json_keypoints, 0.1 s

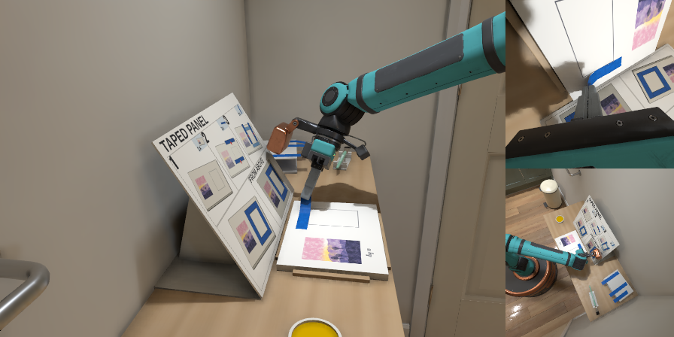R 636 161 47, 1 54 -84, -56 70 44, 0. Camera 94 714 409, 75 -56 -36, -61 -79 -6
{"arm": {"points": [634.9, 97.0, 148.1, 641.3, 154.4, 42.4, 630.0, 168.4, 51.2]}}

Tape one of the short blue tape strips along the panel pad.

{"arm": {"points": [635.0, 97.0, 148.2, 645.9, 148.8, 39.0, 625.6, 174.0, 54.9]}}
